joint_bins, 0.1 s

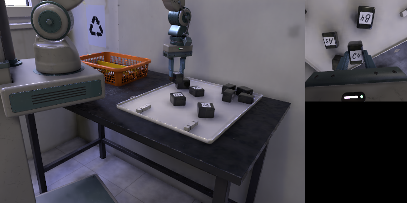R joints 25 34 14 116 -16 31 -77, 499 -108 101, 1 0 -100, -98 22 -1, 37. Torso joints 522. Base. Camera -158 -853 379, 54 75 -38, 82 -58 3

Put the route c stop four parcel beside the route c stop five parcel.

130 118 137 132 129 136 116 78 128 128 128 128
